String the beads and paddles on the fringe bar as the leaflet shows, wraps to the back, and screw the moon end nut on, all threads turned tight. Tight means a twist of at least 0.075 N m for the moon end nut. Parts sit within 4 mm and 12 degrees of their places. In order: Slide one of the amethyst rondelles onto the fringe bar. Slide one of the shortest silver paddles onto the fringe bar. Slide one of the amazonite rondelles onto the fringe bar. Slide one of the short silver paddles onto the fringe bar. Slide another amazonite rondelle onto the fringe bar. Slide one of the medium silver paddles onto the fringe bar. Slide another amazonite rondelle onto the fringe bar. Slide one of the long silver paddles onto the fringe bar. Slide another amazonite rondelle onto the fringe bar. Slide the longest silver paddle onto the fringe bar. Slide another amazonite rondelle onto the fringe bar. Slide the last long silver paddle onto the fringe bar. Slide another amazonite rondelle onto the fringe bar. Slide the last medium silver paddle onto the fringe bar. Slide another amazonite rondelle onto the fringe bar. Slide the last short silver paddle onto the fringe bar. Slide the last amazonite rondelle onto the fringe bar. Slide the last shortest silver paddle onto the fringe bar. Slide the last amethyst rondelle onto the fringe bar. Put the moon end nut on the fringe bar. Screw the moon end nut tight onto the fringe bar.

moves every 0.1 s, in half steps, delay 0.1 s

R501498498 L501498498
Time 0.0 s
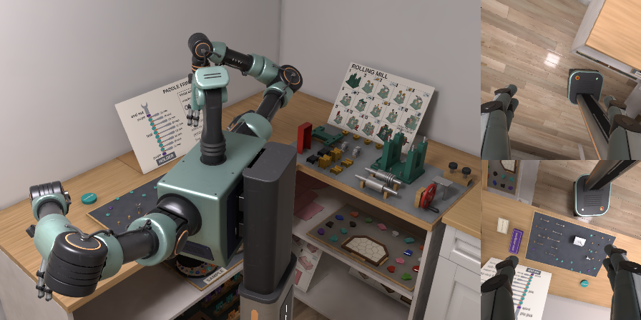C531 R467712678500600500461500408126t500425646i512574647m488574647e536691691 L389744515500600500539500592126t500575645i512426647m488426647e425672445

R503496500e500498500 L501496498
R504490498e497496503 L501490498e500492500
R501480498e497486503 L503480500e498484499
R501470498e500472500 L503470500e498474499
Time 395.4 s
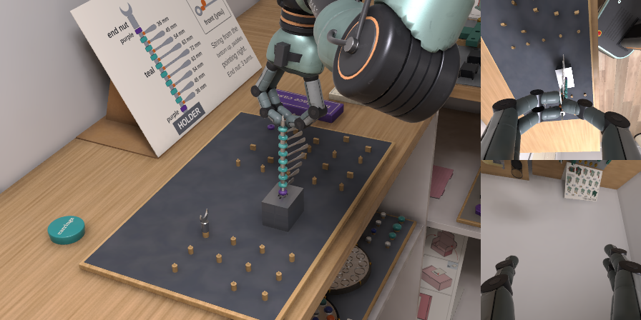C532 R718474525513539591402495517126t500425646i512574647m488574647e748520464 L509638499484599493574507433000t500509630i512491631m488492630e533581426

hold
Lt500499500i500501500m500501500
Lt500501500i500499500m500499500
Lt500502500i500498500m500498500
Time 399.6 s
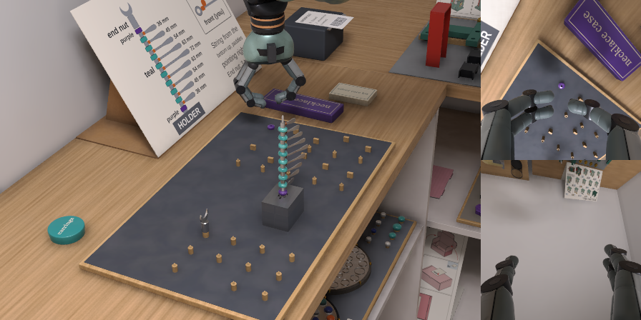C532 R718474526513539591402495517126t500425646i512574647m488574647e748520464 L505664566500600500599500512018t500518630i512483631m488483631e539575501

hold
R500504497 L500502497
R500518497e502520503 L500516497e500518500
R500536497e500536500 L502534499e500534500
R500544497e500546500 L500544500e500542503
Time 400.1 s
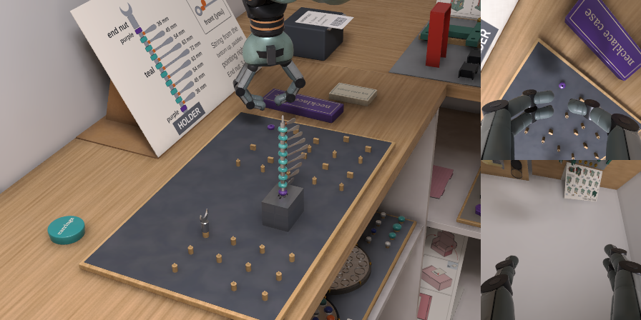C532 R718476526513539591402495516126t500425646i512574647m488574647e749522465 L505665566500600500599500513018t500518630i512483631m488483631e539576501

R500542497e501544502 L499544498e500542503
R499534496e496536491 L499534498e500542497
R499518496e496520491 L499518498e500528497
hold
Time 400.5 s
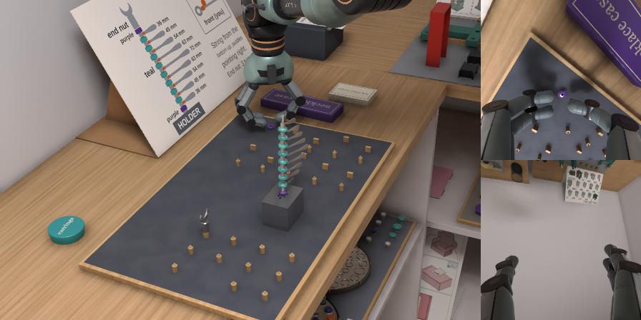C532 R718485526513539591402495517126t500425646i512574647m488574647e749531465 L505675566500600500599500512018t500518630i512483631m488483631e539585501

hold
hold
hold
L502506499
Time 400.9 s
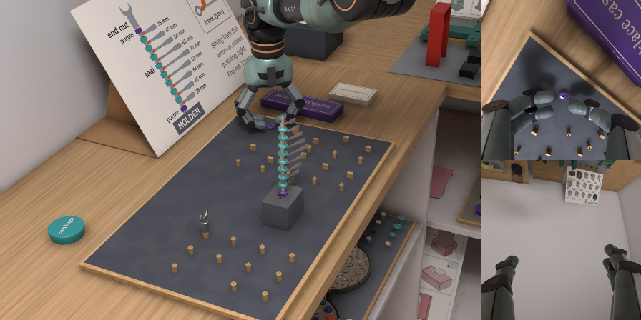C532 R718485526513539591402495517126t500425646i512574647m488574647e749531464 L505675566500600500599500513018t500518630i512483631m488483631e539586501

L500512497
L500514497
L500512497
hold
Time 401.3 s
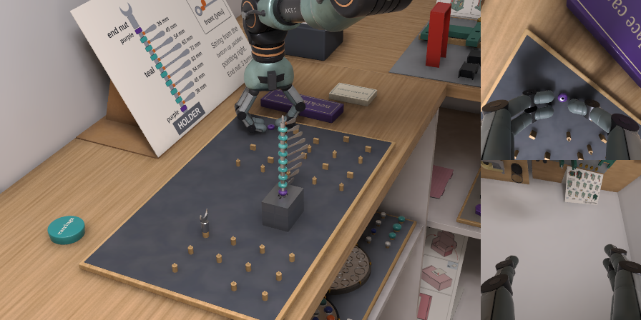C532 R718485526513539591402495517126t500425646i512574647m488574647e749531464 L505677566500600500599500513018t500518630i512483631m488483631e539585502

L502502499
Lt500495500i500504500m500504500
Li500505500m500505500
Lt500495500i500505500m500505500
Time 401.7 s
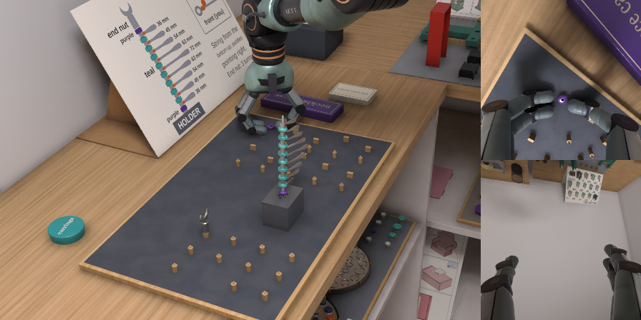C532 R718485526513539591402495517126t500425646i512574647m488574647e749531464 L505678566500600500599500513017t500517630i512483631m488484631e539584503

Lt500496500i500505500m500505500
Li500505500m500505500
Lt500499500i500502500m500505500
Lt500502500i500499500m500505500
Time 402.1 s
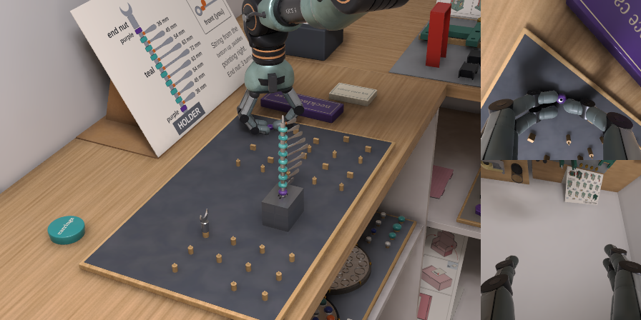C532 R718485526513539591402495517126t500425646i512574647m488574647e749531464 L506678566500600500599500513006t500512630i512488631m488490631e539584503

Lt500501500i500501500m500502500
Lt500499499i500502499m500500499
Lt500498499
hold
